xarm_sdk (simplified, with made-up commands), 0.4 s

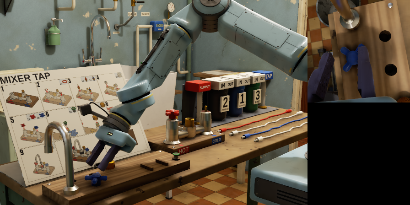R 463 454 56, 2 71 -71, 100 -3 0, 36. Base. Camera -324 1041 399, 69 -69 -20, -71 -71 0
arm.set_servo_cartesian([462.8, 453.6, 55.7, 179.9, -45.0, 88.1])
arm.set_gripper_position(426)
base.move(0.0, 0.0, 0.0)

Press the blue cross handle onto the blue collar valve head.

arm.set_servo_cartesian([462.0, 451.9, 34.2, 179.9, -45.0, 88.1])
base.move(0.0, -0.1, 0.0)
